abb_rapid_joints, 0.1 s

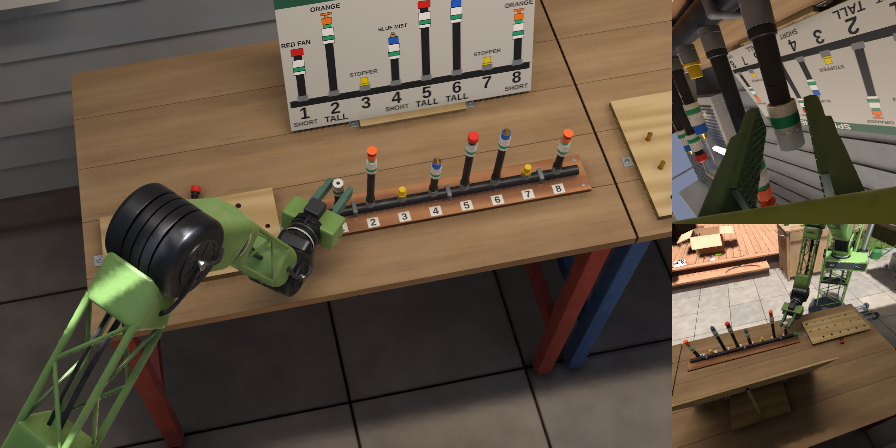R joints 17 53 106 -9 -56 3, 1050 -264 110, 96 -15 -22, 16 99 0, 33. Torso joints 641. Base. Camera 92 -615 1736, 47 18 -87, 33 -94 -1
MoveAbsJ [16.7,53.0,105.6,-8.9,-56.0,3.0], vmax, fine, tool0;
g_MoveTo 33.2;
Set_torso [641.0];
Set_base [0.0,0.0,0.0];

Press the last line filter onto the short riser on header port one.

MoveAbsJ [16.7,53.0,105.8,-8.8,-56.2,2.9], vmax, fine, tool0;
g_MoveTo 38.1;
Set_base [0.0,-0.1,0.0];
